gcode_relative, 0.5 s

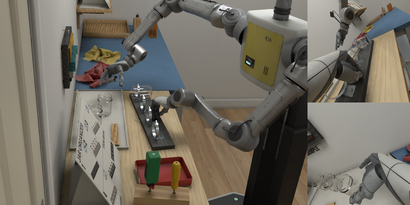R 585 -524 136, 46 70 -54, 77 -62 -15, 62, tips 10 -2 134, 16 105 135, 7 47 80, -11 43 71. L 416 -306 33, 9 -25 -96, -31 91 -27, 0, tips 19 -55 131, 24 -62 136, 6 -48 131, -11 -55 131. Camera 1207 1177 968, -41 -79 -46, -90 43 6

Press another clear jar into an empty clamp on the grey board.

T1 G91 G1 X24.8 Y12.4 Z-10.9 A2.5 B-11.5 C12.0 S62.8
T2 G91 G1 X0.0 Y0.0 Z0.0 A0.0 B0.0 C0.0 S0.2
